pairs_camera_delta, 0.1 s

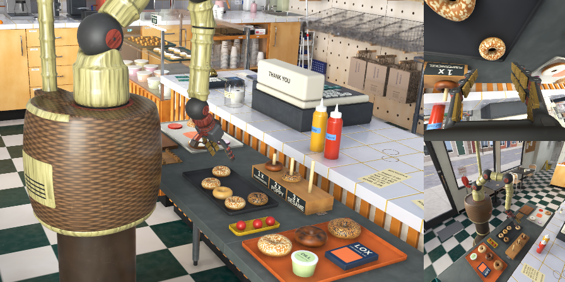R 41 49 2137, 33 59 74, -73 -33 60, 80. Base. Camera 1674, 4 -94 -33

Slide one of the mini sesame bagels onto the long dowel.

position x=-5 y=+1 z=+3 rotation rx=+0.3 ry=-0.5 rz=+0.0 | base forward=+0 left=+0 turn_left=+0.0
